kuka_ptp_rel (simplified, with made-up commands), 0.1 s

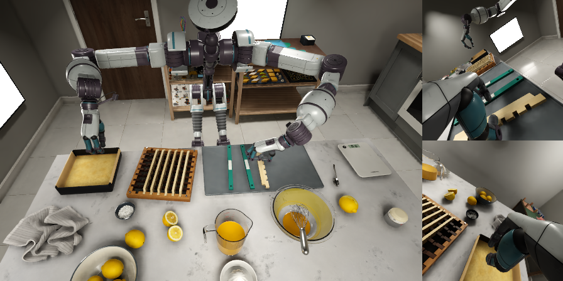R joints 119 89 -81 113 73 -68 35, 649 -539 178, 0 -1 -100, 99 -14 0, 15, tips 21 40 153, 30 75 154, 6 76 155. L joints 124 56 -109 101 -44 51 108, 667 172 25, -1 -16 -99, 7 98 -16, 22, tips 24 -28 133, 25 -88 135, 8 -54 93. Torso joints 424. Base. Camera 1414 -140 913, -71 8 -70, 10 99 0

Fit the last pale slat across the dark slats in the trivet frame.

R: GRIP(14.5)
L: PTP_REL {A1 1.52, A2 0.60, A3 -1.43, A4 1.81, A5 -2.93, A6 -0.46, A7 2.97}
L: GRIP(22.0)
